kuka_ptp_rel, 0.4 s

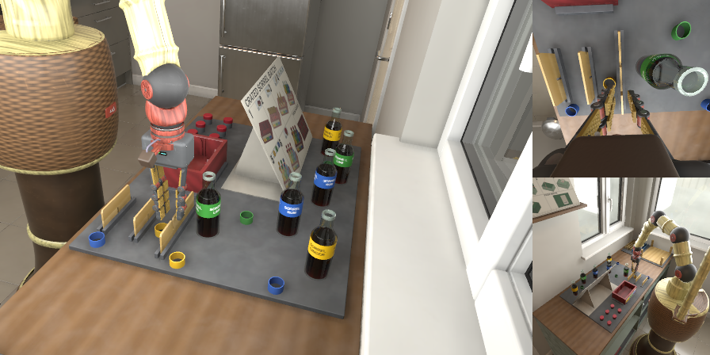R joints 36 35 37 83 0 24 -121, 494 -341 98, 1 -1 -100, 99 -10 1, 26. Torso joints 411. Base. Camera 747 -1034 649, -7 84 -53, 99 14 9

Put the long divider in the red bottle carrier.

PTP_REL {A1 -0.02, A2 2.38, A3 0.35, A4 -1.52, A5 0.06, A6 -0.98, A7 -0.05}
GRIP(0.4)
